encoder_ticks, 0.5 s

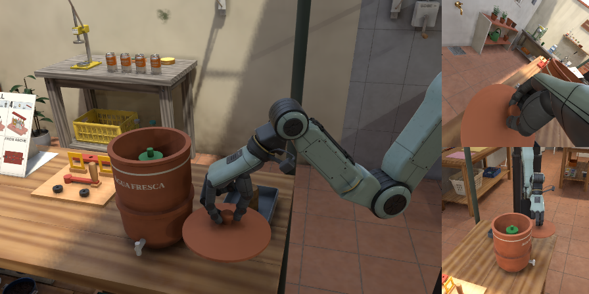R joints -10 21 116 -7 -99 9, 647 96 167, 2 1 -100, 100 -4 2, 22, tips 19 34 148, 31 75 150, 8 75 149, -13 50 69. Torso joints 581. Camera 666 775 681, -1 -89 -45, -100 2 -1
1931,2291,3363,1964,920,2148,22,19,34,148,31,75,150,8,75,149,-13,50,69,581

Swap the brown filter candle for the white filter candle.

1942,2395,3464,1993,806,2098,7,24,71,134,28,55,143,7,57,141,-13,50,68,581
